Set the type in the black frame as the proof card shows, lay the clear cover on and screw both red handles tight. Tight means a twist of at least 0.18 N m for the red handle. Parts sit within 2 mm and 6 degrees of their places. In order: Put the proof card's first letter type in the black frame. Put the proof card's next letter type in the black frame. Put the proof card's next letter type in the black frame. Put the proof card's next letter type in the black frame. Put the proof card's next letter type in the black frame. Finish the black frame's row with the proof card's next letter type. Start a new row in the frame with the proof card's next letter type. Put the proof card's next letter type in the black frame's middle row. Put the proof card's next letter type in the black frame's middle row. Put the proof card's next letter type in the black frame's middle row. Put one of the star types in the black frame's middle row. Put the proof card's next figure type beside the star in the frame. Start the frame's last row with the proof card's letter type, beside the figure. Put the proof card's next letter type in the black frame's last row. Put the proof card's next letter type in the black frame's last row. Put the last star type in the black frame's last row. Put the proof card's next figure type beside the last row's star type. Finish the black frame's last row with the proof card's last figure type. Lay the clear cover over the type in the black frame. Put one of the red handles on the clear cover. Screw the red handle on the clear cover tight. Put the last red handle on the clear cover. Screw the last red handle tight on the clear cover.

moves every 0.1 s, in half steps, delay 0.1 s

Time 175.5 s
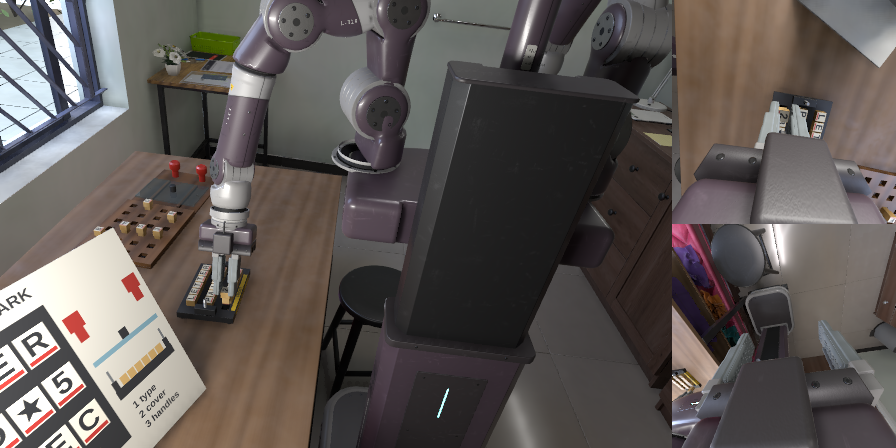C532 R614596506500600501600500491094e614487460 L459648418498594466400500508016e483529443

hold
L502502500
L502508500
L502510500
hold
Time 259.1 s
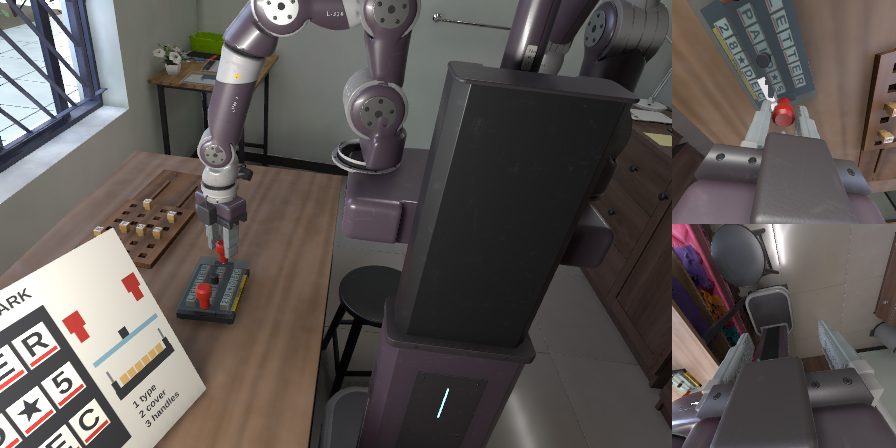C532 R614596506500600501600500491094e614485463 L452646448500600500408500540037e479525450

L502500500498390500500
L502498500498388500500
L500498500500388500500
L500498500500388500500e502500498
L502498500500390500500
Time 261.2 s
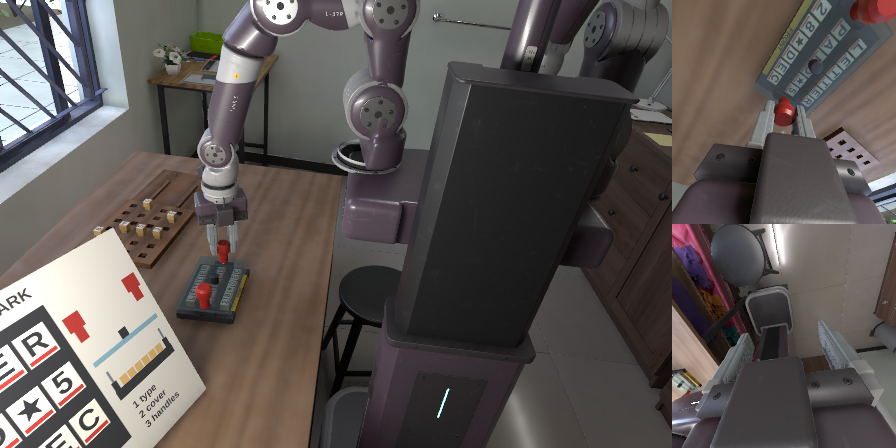C532 R614596506500600501600500491094e614485462 L452646449501600500401501484029e479526450

L500498500500608502500
L500498500502608500500
L500498500502610500500
L500498500502610500500
L500498500502610502500
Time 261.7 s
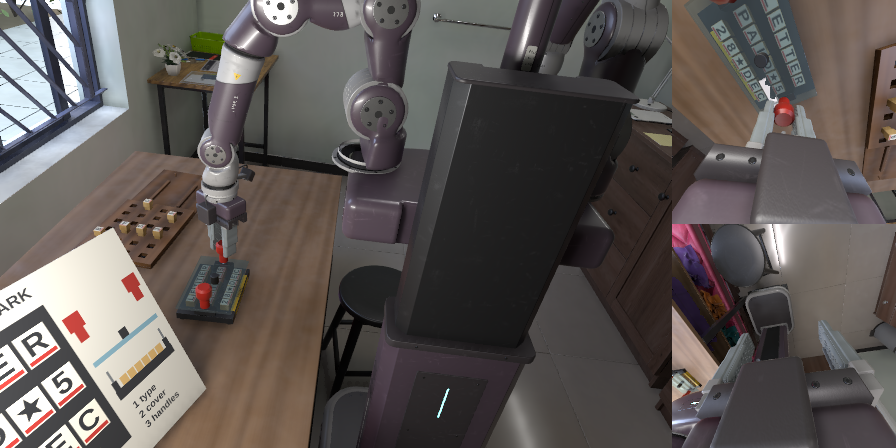C532 R614596506500600501600500491094e614485462 L452646449501600500436501577029e479525450

L500498500502610502500
L500498500502610500500
Re500498500 L500498500502610500500e506504499
L500500500502608500500
L500500500502610502500
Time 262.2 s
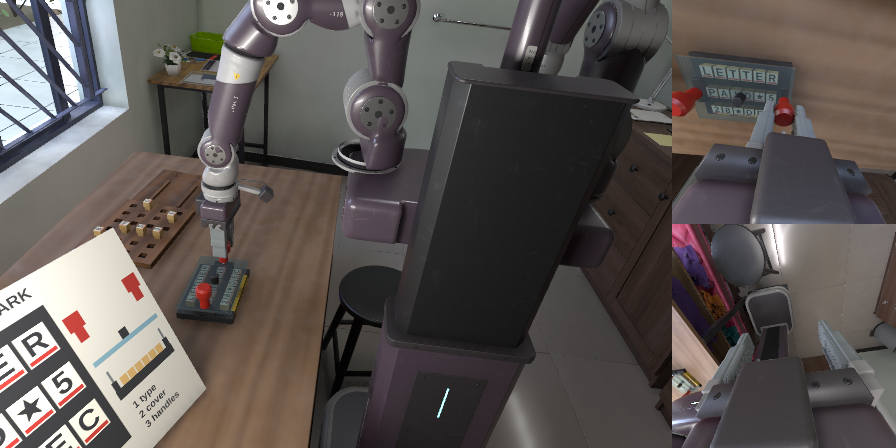C532 R614596506500600501600500491094e614485463 L452646448501600500525500597029e479526450

L500500500502610500500
L500500500502608500500
L500500500502610500500
L500500500500610500500
L500500500500610500500
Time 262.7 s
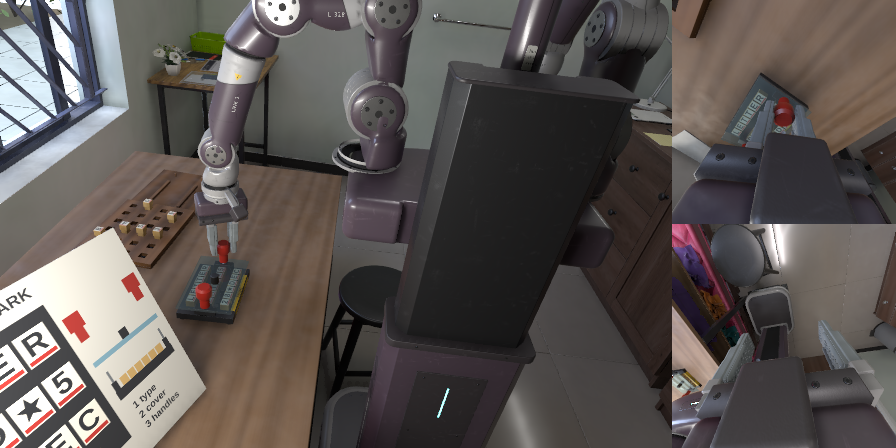C532 R614596506500600501600500491094e614485463 L452646448500600500596500527029e479526450

L500500500502610500500
L500500500502604500500
L500500500500590500500
Re500498500 L500500500500568500500e508502501
L500500500500534500500
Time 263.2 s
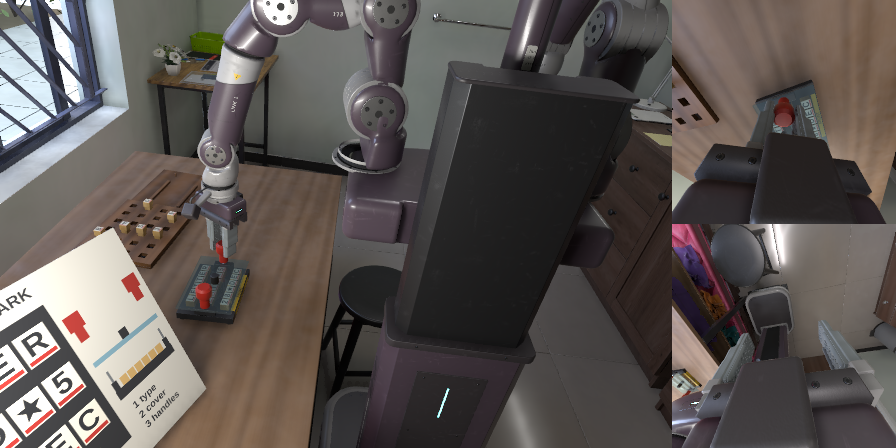C532 R614596506500600501600500491094e614485463 L452646448501600500572500431029e479526450

L500500500500510500500
hold
hold
L500498500500500500510
L500498500500500500508
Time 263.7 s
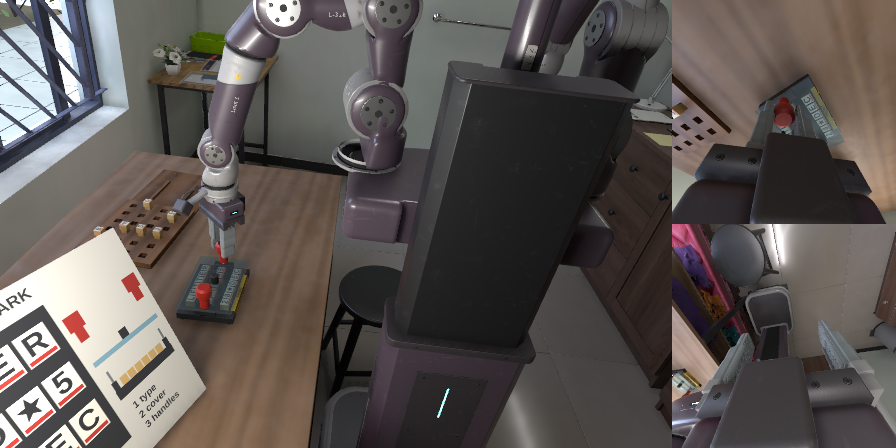C532 R614596506500600501600500491094e614485463 L452647448501600500566500425029e480526450

hold
L502500500
L502500500500486500500
L502498500500444500500
L502498498500404500500
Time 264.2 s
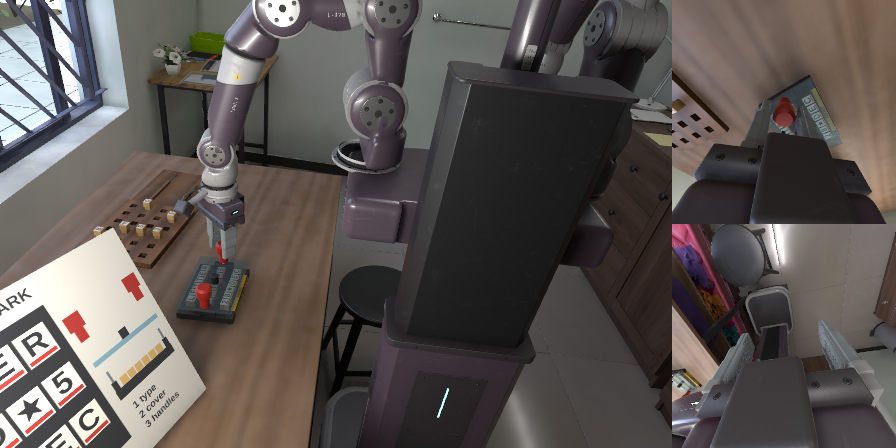C532 R614596506500600501600500491094e614485463 L452647449501600500579500438037e479526450

L502498498500390500500
L502500500500388500500
L502500500500388500500
Re500498500 L502498500500390500500e504502501
L502498500500388500500
